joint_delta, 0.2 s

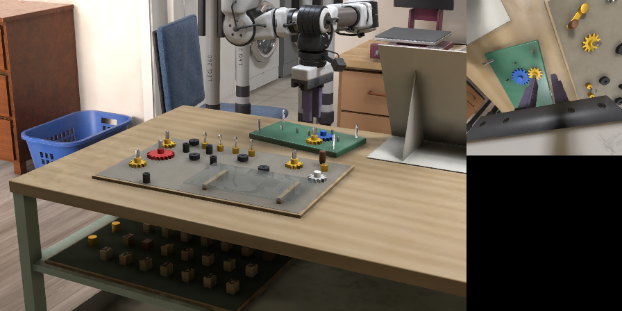R joints -87 98 83 97 82 96 97, 649 323 99, 0 1 -100, 96 -30 0, 28. Torso joints 606. Base. Camera 2374 796 604, -88 -34 -32, -36 93 -1

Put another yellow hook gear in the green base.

R617504519359511500536500 B500500500
